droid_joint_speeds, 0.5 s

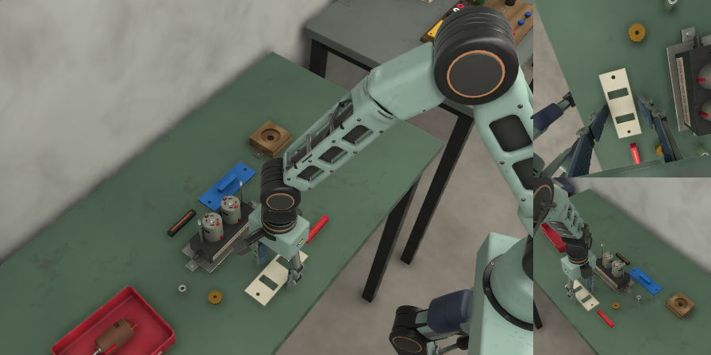R joints 9 33 16 115 -16 34 -52, 469 31 881, 0 0 -100, 93 -36 0, 65. Torso joints 374. Base. Camera 333 531 1841, 19 -59 -79, -95 -31 1

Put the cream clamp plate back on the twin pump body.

[0.00, 0.00, 0.00, 0.00, 0.00, 0.00, 0.00, 0.69, 0.000, 0.000, 0.000, 0.000]
